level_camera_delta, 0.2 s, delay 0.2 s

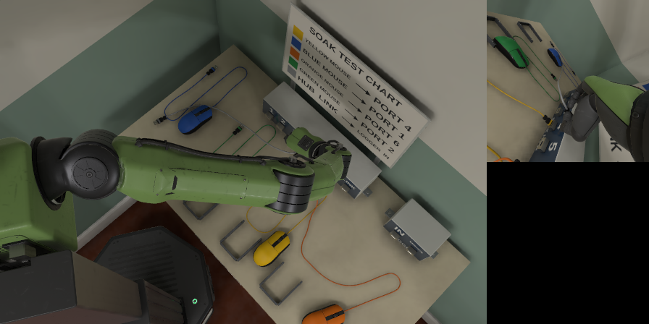R 149 1246 500, 16 95 27, -76 -6 65, 3, tips 18 35 106, 18 59 107, 6 45 63, -10 43 56. Base. Camera 1376, -1 94 35, 100 1 0

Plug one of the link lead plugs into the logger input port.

R497444533511478511497t501510495i502492495m500499500r500500499 B500500500
